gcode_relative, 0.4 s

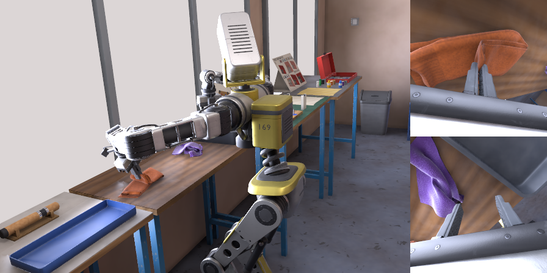R 338 -273 140, 1 0 -100, -70 -72 -1, 60. L 398 239 48, -1 -43 -90, -1 -90 43, 5. Base. Camera -530 1356 614, 46 -84 -29, -88 -47 -7

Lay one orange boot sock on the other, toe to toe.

T2 G91 G1 X1.9 Y9.1 Z-9.5 A-1.2 B-0.1 C1.4 S29.6
